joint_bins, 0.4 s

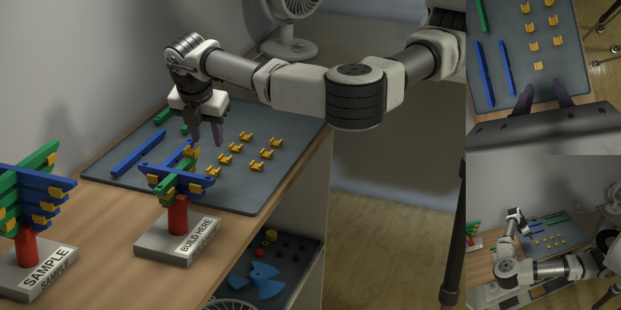R joints -56 89 93 104 71 78 68, 705 -37 124, -14 -34 -93, -92 39 0, 40. Torso joints 678. Base. Camera 647 1374 814, 0 -89 -46, -100 -1 1

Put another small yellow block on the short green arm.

144 114 146 129 148 108 114 93 128 128 128 128
